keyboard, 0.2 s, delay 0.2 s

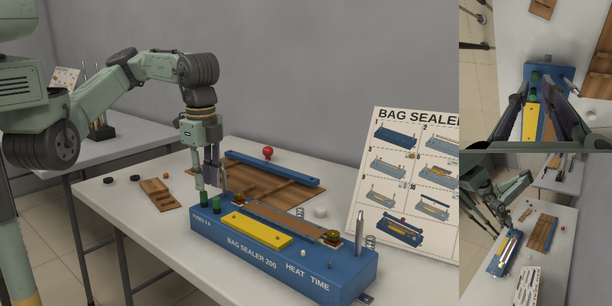R -68 334 766, 0 100 0, 66 0 75, 25. Base. Camera 462, -1 33 94, 100 4 0

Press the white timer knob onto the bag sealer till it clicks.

> d42 f5 s2 e2 z26
